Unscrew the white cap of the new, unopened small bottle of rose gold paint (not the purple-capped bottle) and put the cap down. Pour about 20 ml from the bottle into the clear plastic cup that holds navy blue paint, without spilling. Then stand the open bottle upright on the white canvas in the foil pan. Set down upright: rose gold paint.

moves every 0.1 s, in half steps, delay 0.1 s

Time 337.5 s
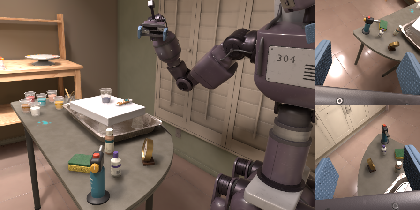C518 R495502508492528404400496507094e543561574 L580494373407536509507494600094e677539340

hold
R498504496501502498500 L496504505
R493512492503506497500 L488512511502502501500
R487524482508512493500 L474526523500506503500
R480536474513518490500 L461538533501510506500
R473548463517524488500 L449550544501512506500
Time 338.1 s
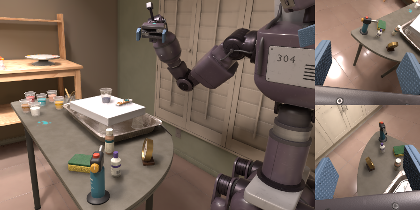C518 R493506504487534407401500514094e544560575 L575498377407535512511494599094e673543342

R469556459517530485500 L441558550502514507500
R467560455520532485500 L436562557501516508500
R467560455521532484500 L435564558502516510500
R467560455521532484500 L435564558502516510500
R468562456521532484500 L435564558501516508500
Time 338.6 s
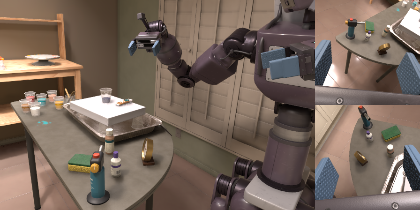C518 R485521493470551420409508540094e544555578 L560514391407528525524494597094e662558351

R467562455521532484500 L435566558502516507500
R468562456521532484500 L435566558502514507500
R468560456521532484500 L434566557501514508500
R470560458521532484500e446474475 L434564557501516508500
R468558456521532484500e441476468 L435564558504516508500
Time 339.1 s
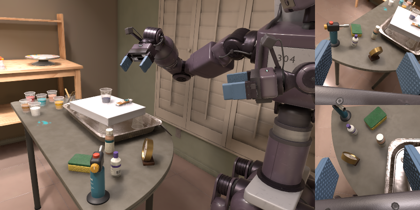C518 R477536482459569440424511565094e533548576 L543530405410522537537495593094e652568362

R468560456520532485500e441474465 L436566557504516508500
R470560458520532485500 L435566558501516508500
R473560457519532482500 L435564555501516508500
R473558457519532482500 L435564558501516508500e457496522
R473558457521532484500 L436566557502514507500e453490516
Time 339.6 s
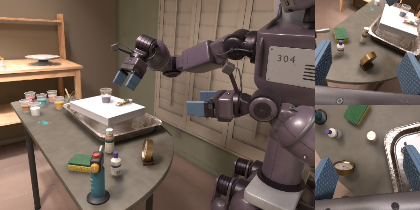C518 R470551472457583466447507584094e518541565 L526547420415515550550497587094e642571370

R471566459520530485500 L436564557501514508500e447484514
R469580459517526485500 L438564555502516507500e442482518
R468590469512518489500 L440560552502514507500e444484525
R471588479507510495500 L447552547502512507500e452500544
R480572489 L460542537501510506500e465516554
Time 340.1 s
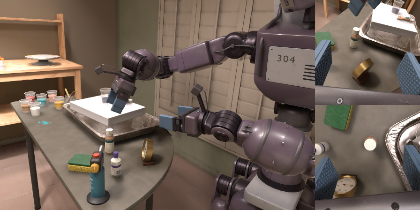C518 R462571463461591485465500594094e509544551 L511562433420509560560499580094e629569376

R487552494 L470530525501508506500e475520550
R493528497 L483516512e486512530
L493506505
R500502500
hold
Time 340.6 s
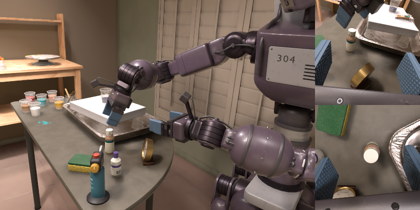C518 R460578462460591485465500594094e510547549 L507566437423506563563500578094e626571383

hold
hold
R500500500500500500486
R500508500 L500500500
R500520500500500500460
R500536503500500500460
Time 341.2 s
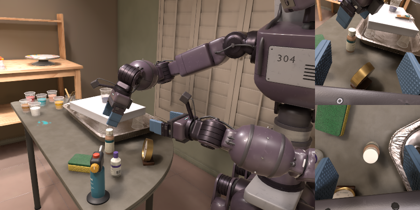C518 R460580462460591485465500594080e510548549 L507566437422507563563500578094e626571383

R500544503500500500465
R500546503
R502540501500500500486
R502534501
R500526500
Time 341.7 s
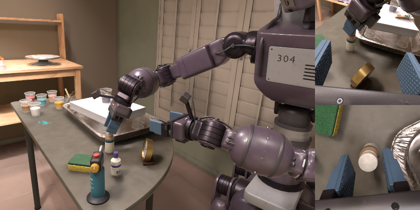C518 R460590463461591485465500594040e513552549 L507566437422507563563500578094e626571383

R500514500
hold
R500500500
R500500500500500500480
hold
hold
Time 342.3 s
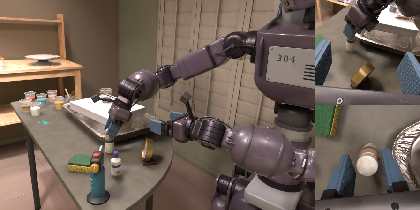C518 R460592463461591485465500594040e513553549 L507566437422507563563500578094e626571383

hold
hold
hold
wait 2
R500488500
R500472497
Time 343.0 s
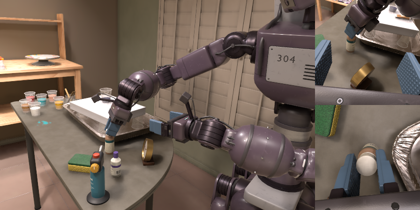C518 R460592463461591485465500594025e513553549 L507566437422507563563500578094e626571383

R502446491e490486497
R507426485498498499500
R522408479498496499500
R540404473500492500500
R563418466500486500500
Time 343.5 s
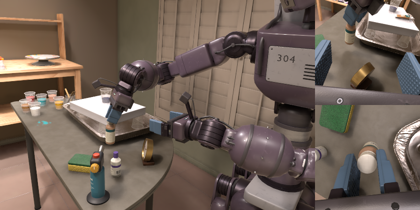C518 R464573459461591484462500593023e509546548 L507566437422507563563500578094e626571383

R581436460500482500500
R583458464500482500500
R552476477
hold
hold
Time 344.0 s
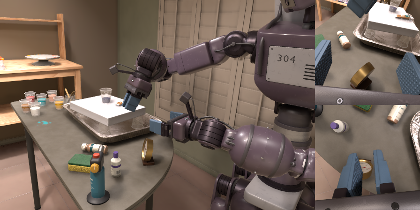C518 R479563452463590480453500588020e506544545 L507566437422507563563500578094e626571383

hold
R497504495500502500540
R490510487500502500540
R480522474500506500540
R470530463500508500540
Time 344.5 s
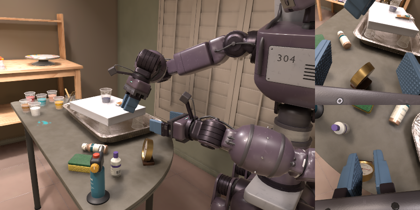C518 R477566450463591480454500589034e506545542 L507566437422507563563500578094e626571383

R460540450500510500540
R455544444500512500540
R459544446500512500534
R465536454500510500500
R475526470500506500500
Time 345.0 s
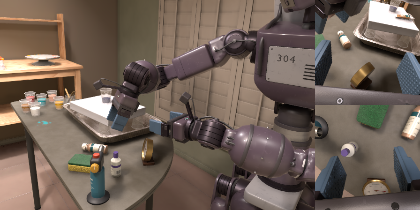C518 R467575438461591484463500593084e503551528 L507566437422507563563500578094e626571383

R484516479500504500500
hold
hold
hold
R495504506501502498500
R487508513501506496492
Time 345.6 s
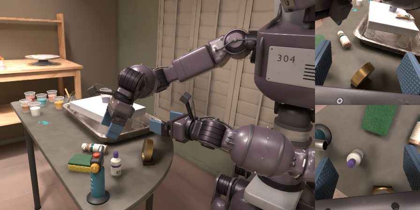C518 R465577435461591485465500594094e503552525 L507566437422507563563500578094e626571383

R477512525502512488500
R468516536501518483483
R458522546502522478500
R454526550502524476479
R450526552503526474500e500502500
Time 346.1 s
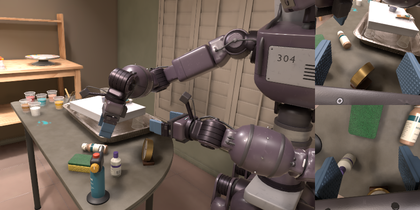C518 R458582443471595491478502597070e503552526 L507566437422507563563500578094e626571383

R450526552503526474492e501502496
R450528552503526474500
R450526555503526474491
R452526554503526474500
R451528551502526476491
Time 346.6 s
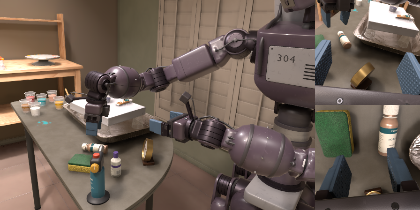C518 R445588456493600498501503600051e502551524 L507566437422507563563500578094e626571383

R453534542501522480500
R460542534503516484496
R472540519502508491500
R484532507
R495516503
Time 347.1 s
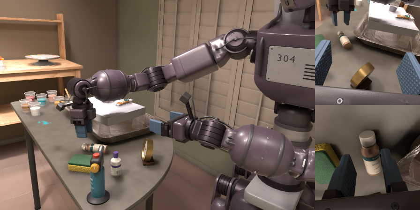C518 R435597465507600499516500599038e501550518 L507566437422507563563500578094e626571383

hold
R500500500
hold
hold
R500508500
R498520499
